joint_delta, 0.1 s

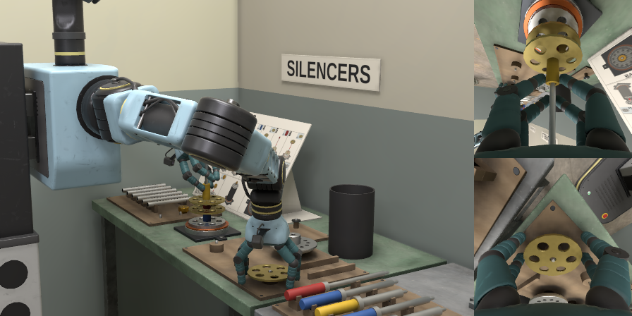R joints 102 86 -129 131 -108 61 94, 345 -291 20, 10 11 -99, -70 71 1, 81, tips 19 -48 131, 19 49 131, -19 53 131, -19 -53 131. L joints 85 69 -97 129 86 -42 -97, 427 108 129, 27 -58 -77, 90 43 0, 18, tips 19 16 131, 19 -18 131, -19 -8 129, -19 7 129. Torso joints 661. Base. Camera -359 -1374 502, 50 85 -18, 86 -51 0

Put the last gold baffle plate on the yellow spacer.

R500503500501500501498498t500501501i500495502m500491502r500509502 L500500500500501500500517t500509500i500490500m500487501r500514501 B500500500
